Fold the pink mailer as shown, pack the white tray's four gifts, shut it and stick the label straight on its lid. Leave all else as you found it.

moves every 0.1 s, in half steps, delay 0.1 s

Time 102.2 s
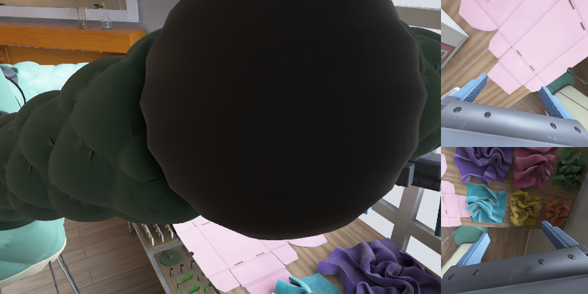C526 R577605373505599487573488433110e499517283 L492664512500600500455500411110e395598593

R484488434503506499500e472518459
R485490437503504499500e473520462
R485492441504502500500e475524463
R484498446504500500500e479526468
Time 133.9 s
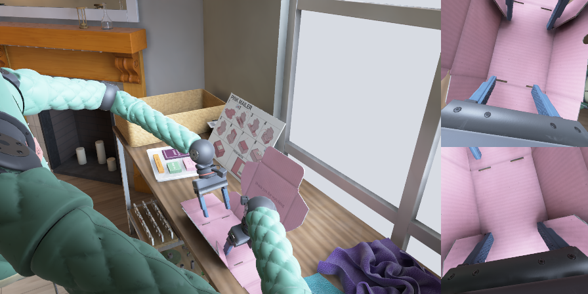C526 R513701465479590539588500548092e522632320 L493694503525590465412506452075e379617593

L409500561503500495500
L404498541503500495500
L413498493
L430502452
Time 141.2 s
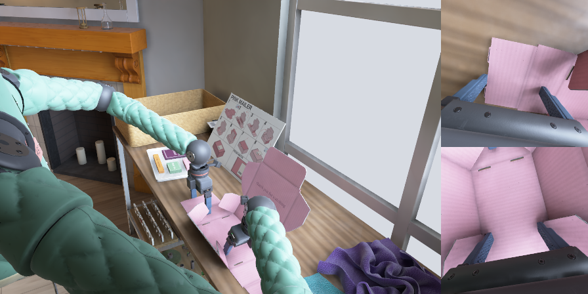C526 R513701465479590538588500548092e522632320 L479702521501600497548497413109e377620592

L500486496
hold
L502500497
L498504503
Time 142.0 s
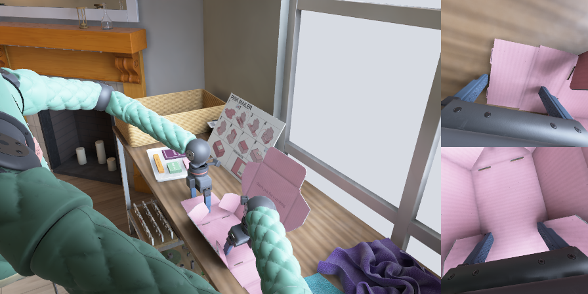C526 R513701465479590538588500548092e522632320 L479702522501600497548497412107e376619593

L504496489493500496500
L504488489486500492500
L503478495479500488500e470494509
L502470497477500487500
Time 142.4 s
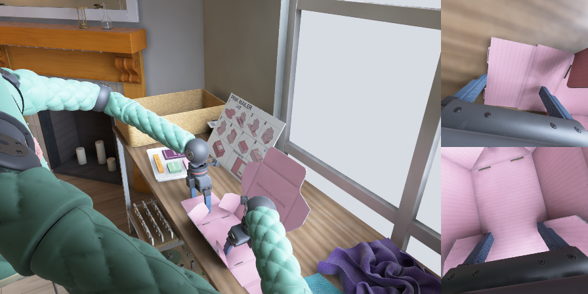C526 R513701465479590538588500548092e522632320 L479701521505599491548490413109e374620593

L500468496478500486500
L501462494477500483500
L502456492478500478500
L501452489482502471500
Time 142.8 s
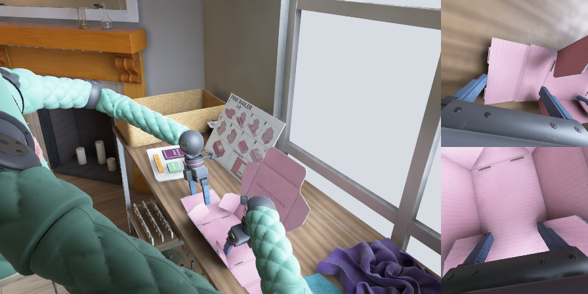C526 R513701465479590538588500548092e522632320 L480695521515596476546472416109e365618595

L501450482490502465500
L503450474502502464500
L507448467510500465500
L511446463513500468500e497498501
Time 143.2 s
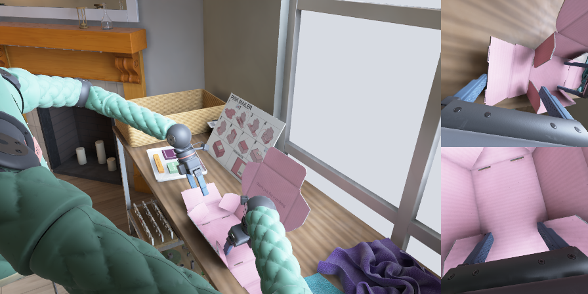C526 R513701465479590538588500548092e522632320 L480685518537589473536460416108e354617597

L514444458513500473492
L520446456512500482500
L525452455514498492477
L532462451518494501500
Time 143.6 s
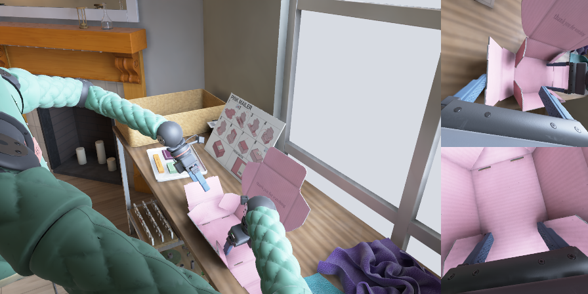C526 R513701465479590538588500548092e522632320 L483674510551584482530463412098e355617597

L534470443521490507483
L539482437523486513500e637516464
L542490432524486514490e650514453
L544500428524488514500e648518443
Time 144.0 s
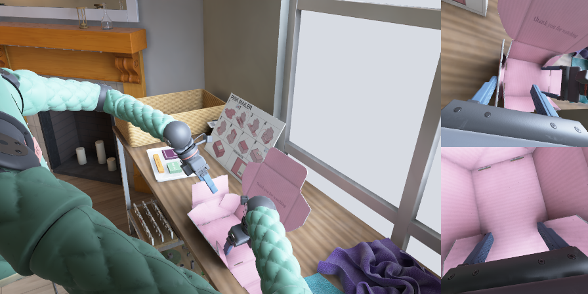C526 R513701465479590538588500548092e522632320 L491669498546589498539478411062e376620592

L538508432521490512500e629520441
L523506458512494507500
hold
hold
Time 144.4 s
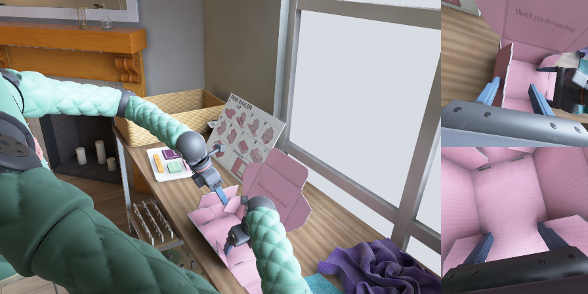C526 R513701465479590538588500548092e522632320 L498670487540591512545492411061e401623582

hold
L498500499
hold
L498502499
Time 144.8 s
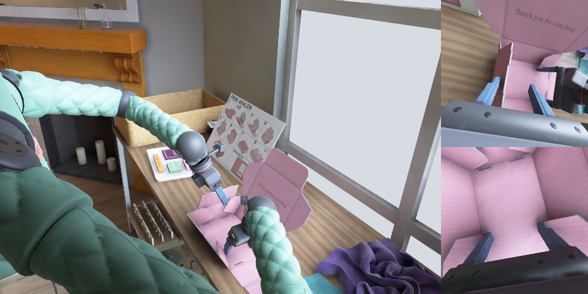C526 R513701465479590538588500548092e522632320 L498670487540591512545492411060e402623582

L498502499
hold
hold
hold
R499520502491498495490 L484492525491504495500
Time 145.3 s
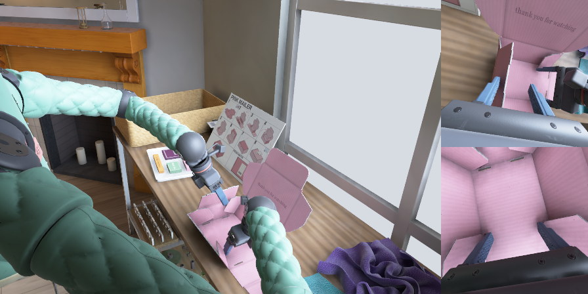C526 R513701465479590538588500548092e522632320 L498671487540591512545492411060e402623582

R499512502481498489490 L469486551481510489514
R496512503474498485490 L455490573476512486500e361480560
R494512503472498484460 L448498581476512486535e350476556
R495510502470498483460e523492565 L447512578477512487500e350478543
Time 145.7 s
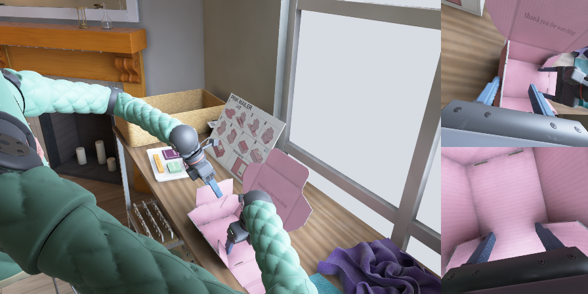C526 R513701466485595528588500548083e525631326 L493669496545589500540480410063e384621590

R498510499470500484460e522490567 L449522579477512487517e354478533
R500508500476500486490 L458516580485508490500e376470525
R498502499481500489474 L469500577493504492500
R497474501484500491500 L480484573499502493500
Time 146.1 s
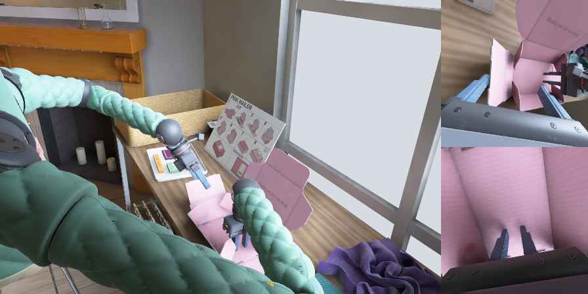C526 R513702466495600509588500548024e529628337 L483673513552584484530464412102e354616597

R495438504488498493488 L486478570501502489477
R499410497493500496500 L501468556504500489500
R504402489497500498517 L513466539506500490500
R509414480500500500500 L515476515504500493500
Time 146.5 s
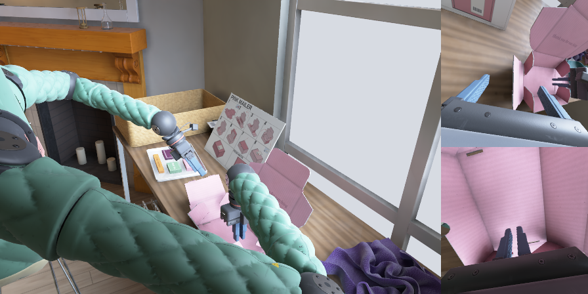C526 R512692467500600500587500549012e532623343 L480669528558580484527463411092e340609599

R514430476500500500527 L507490504502500497500
R516460472
R517482473500500500532
R517496470
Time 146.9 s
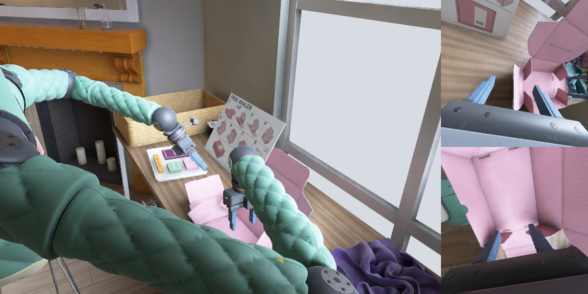C526 R515678462501600499587500549058e533616338 L482666530560578485525463411079e339608599

R517498470500500500531e498490478
R517498470
R516498472
R510498483
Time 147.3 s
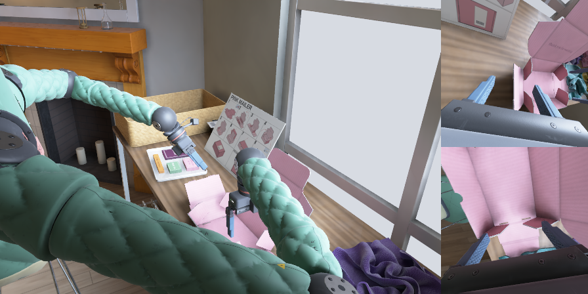C526 R519677457501600499587500548110e533614332 L482666530560578485525463411079e339608599

hold
hold
hold
hold
hold
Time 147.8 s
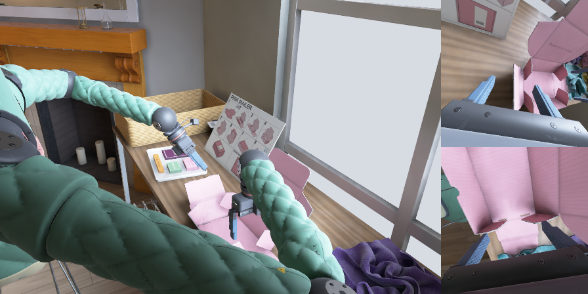C526 R520677455500600499587500548110e532614330 L482666530560578485525463411079e339608599

R498498495 L498496495
hold
R500498496
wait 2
R504512497501500498500 L530494499500500500496
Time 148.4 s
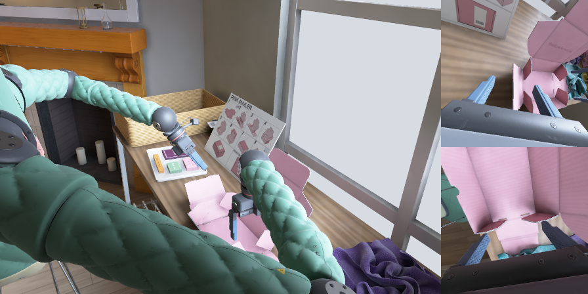C526 R520677454500600499587500548110e532614329 L482666530560578485526463411079e339608599

R507526499502500497500 L560492499500500500492e565514497
R507530499 L578492500e580514496
R505522498 L575494500500500500496e579510493
R501514498 L573494500
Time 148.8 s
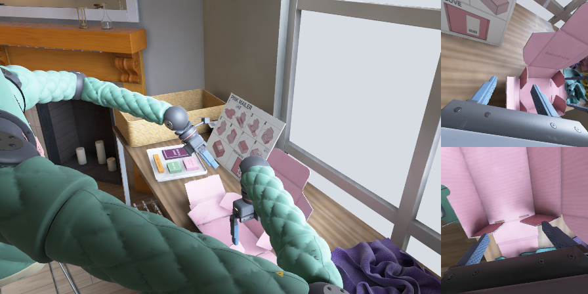C526 R521682455502600500587498549110e532615329 L494665530560579485526463411067e349610599

R497516496500500500486 L572492499501500498496
R496518495 L573492500
R495524493499502502467 L573494500502500501496
R493526492 L577494502
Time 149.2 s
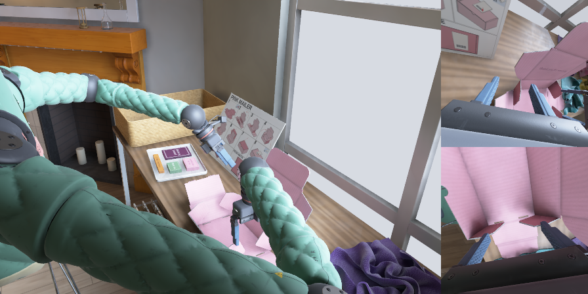C526 R521683455503600501587497549094e531616329 L509664531560578485525463411059e362612597

R493526492498500503473 L571492500
R493528492497500505500 L544494499501500498500
R491526491496500507500 L509496500501500498504
R491526491 L462500511e470494509
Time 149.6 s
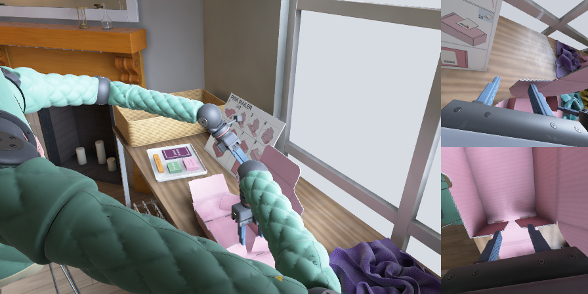C526 R520684454503600501587497548055e531617329 L521664531560579485525464410060e374614595

L426504523500500500504e436486517
L407506531e413484520
L406506530500500500503e409488516
R497524494 L408508529e411484512
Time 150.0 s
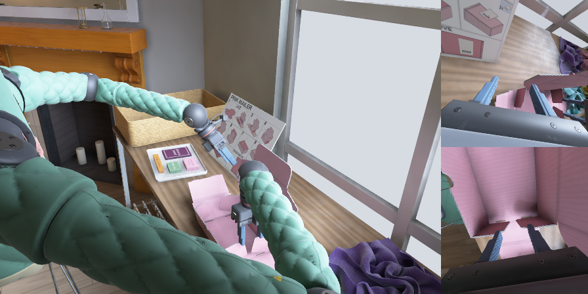C526 R520685454501600501588499548053e531617329 L506665536560578485525464410069e362611598

L408512529e410480510
L414524528e417484505
L418536528500500500496e419490501
L426550523e432492499
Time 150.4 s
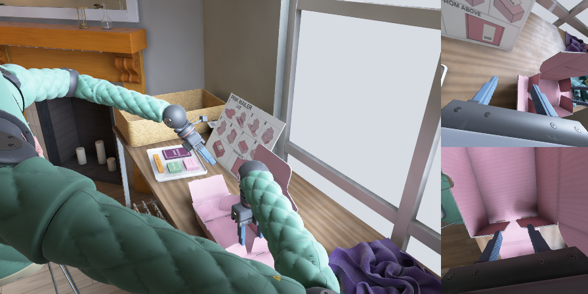C526 R520685454501600501588499548053e531617329 L487669542560578485525464410069e342607600

L437560518e449498497
L470570497e488522493
L498574474
L525536438
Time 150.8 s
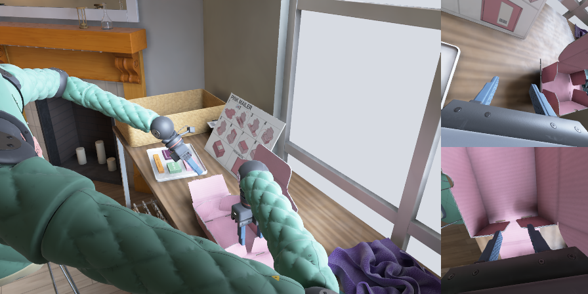C526 R520685454501600501588499548053e531617329 L477683544561578485525463410065e331607599

R498526492497500501489 L537486413
R497530494 L540454399
R498536495498500499477 L536456401e579528494
R498532495 L524474431
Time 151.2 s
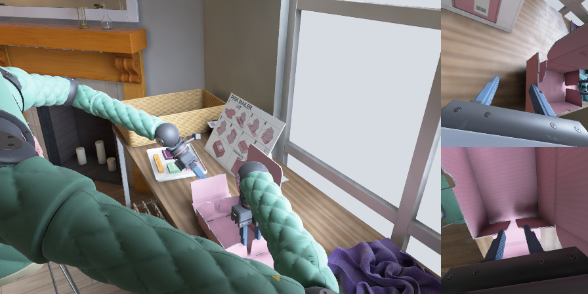C526 R520686454501600500587499549029e531617329 L484680528561578485526463411064e341615597

R500528496501500498500
L499496497
R498526495
hold
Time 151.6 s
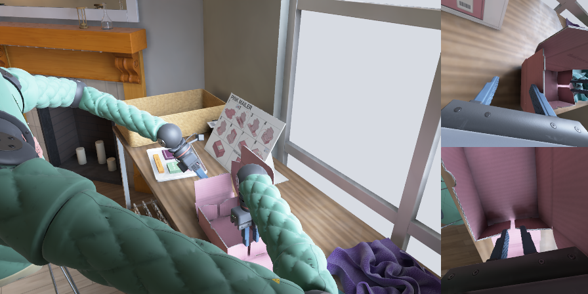C526 R520687454502600502587497549025e530618329 L487678522560578485525463410065e348617597

hold
hold
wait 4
R498524492496502503512 L530490462500506500500
R498522492495502504500 L556484428500510500500
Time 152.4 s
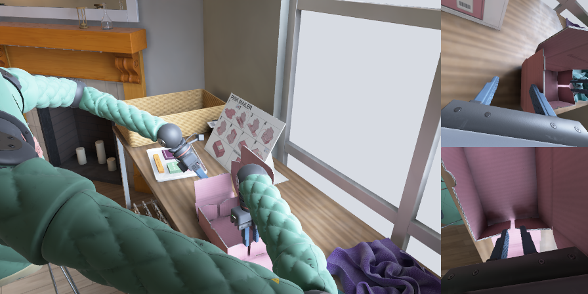C526 R520687454502600502587497549025e530618329 L487678522560578485525463410065e348617597

R498522492495500504500 L560490417
L544504428e579532477
L533518441500500500500
L528530454
